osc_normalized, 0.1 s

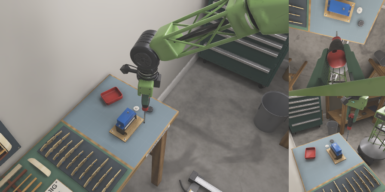R 819 -3 1115, 4 1 -100, 25 -97 0, 31. Base. Camera 599 541 1886, 24 -57 -79, -93 -37 -1

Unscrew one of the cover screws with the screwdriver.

[0.035, -0.015, 0.027, -0.004, 0.006, -0.231, 1.00, 0.000, 0.000, 0.000]
